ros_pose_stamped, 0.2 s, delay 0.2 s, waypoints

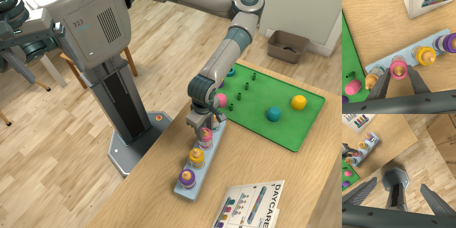R 338 -217 545, 0 0 -100, -50 -87 -1, 128. L 578 87 144, 0 -1 -100, 14 -99 1, 50. Base. Camera 946 -227 998, -51 26 -82, 63 76 -14
right_pose: {position: {x: 0.3378, y: -0.2172, z: 0.5451}, orientation: {x: -0.966, y: 0.259, z: -0.001, w: 0.003}}
right_gripper: {position: 0.1280}
left_pose: {position: {x: 0.5780, y: 0.0870, z: 0.1439}, orientation: {x: 0.997, y: 0.071, z: 0.002, w: 0.003}}
left_gripper: {position: 0.0498}
base: {forward: 0.0000, left: 0.0000, turn_left: 0.000}

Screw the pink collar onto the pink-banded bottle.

right_pose: {position: {x: 0.3386, y: -0.2168, z: 0.5446}, orientation: {x: -0.966, y: 0.258, z: 0.000, w: -0.001}}
left_pose: {position: {x: 0.5774, y: 0.0876, z: 0.1379}, orientation: {x: 0.998, y: 0.069, z: -0.002, w: -0.001}}
left_gripper: {position: 0.0398}
base: {forward: 0.0001, left: -0.0001, turn_left: 0.000}
